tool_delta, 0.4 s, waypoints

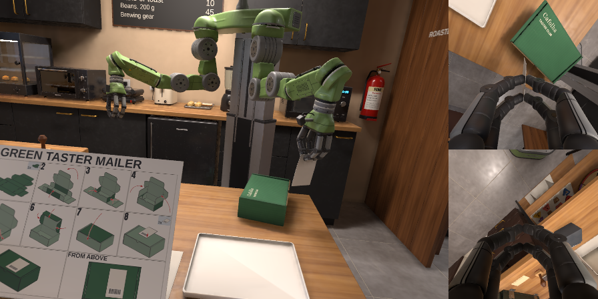R -487 242 1265, 6 96 -29, 73 -23 -64, 0, tips 18 -7 146, 18 6 146, -18 6 146, -18 -7 146. L 289 241 820, -6 99 13, -45 -14 88, 0, tips 18 9 145, 18 -3 145, -18 -5 145, -18 7 146. Base. Camera 1243, 2 28 96, 100 -8 0

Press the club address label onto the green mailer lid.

R500499500500500500500t500503499i500496498m500497499r500503498 L500501500500500500500t500495498i500507497m500509496r500491496 B443553633
